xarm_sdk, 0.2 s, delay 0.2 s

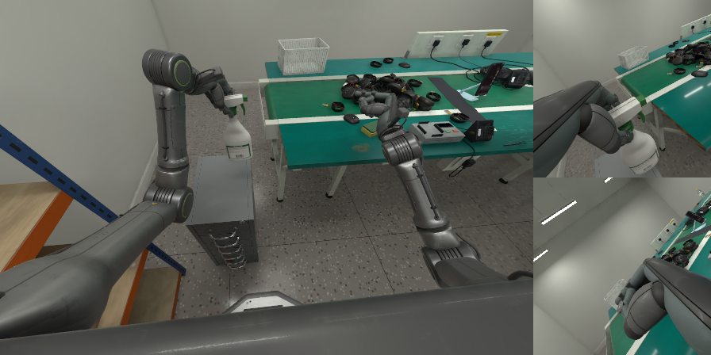R 724 -378 261, 83 56 -2, 55 -81 19, 0, tips 25 52 95, 20 57 148, 7 52 88, -12 48 79, -27 47 71. L 726 57 234, 13 -33 -93, -97 13 -18, 24, tips 20 -33 148, 26 -76 149, 4 -72 149, -15 -69 145, -33 -71 130. Camera 133 -9 583, 63 -6 -77, -9 -100 0
right.set_servo_cartesian([724.3, -378.3, 261.4, 96.7, -79.1, 117.4])
right.set_gripper_position(0)
right.move_thumb(25.0, 52.4, 95.4)
right.move_index(20.4, 57.2, 148.3)
right.move_middle(7.1, 51.8, 88.5)
right.move_ring(-12.0, 47.7, 78.8)
right.move_little(-26.7, 46.6, 71.5)
left.set_servo_cartesian([725.6, 57.1, 234.3, -169.0, -17.8, -101.1])
left.set_gripper_position(175)
left.move_thumb(19.7, -32.9, 147.9)
left.move_index(25.9, -76.1, 149.4)
left.move_middle(3.8, -72.4, 149.3)
left.move_ring(-14.7, -69.2, 144.8)
left.move_little(-33.2, -71.3, 129.8)

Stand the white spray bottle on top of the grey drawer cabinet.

right.set_servo_cartesian([724.0, -378.4, 261.7, 96.7, -79.1, 117.4])
right.move_thumb(24.9, 52.5, 95.4)
right.move_index(19.9, 57.8, 148.4)
right.move_middle(7.3, 52.1, 89.2)
right.move_ring(-12.1, 47.7, 78.7)
right.move_little(-26.7, 46.6, 71.4)
left.set_servo_cartesian([705.2, 135.7, 150.0, -169.9, -17.0, -94.8])
left.set_gripper_position(64)
left.move_thumb(21.6, -70.9, 132.9)
left.move_index(23.8, -53.7, 141.1)
left.move_middle(5.3, -60.2, 143.7)
left.move_ring(-14.7, -69.3, 144.7)
left.move_little(-33.1, -71.2, 129.9)
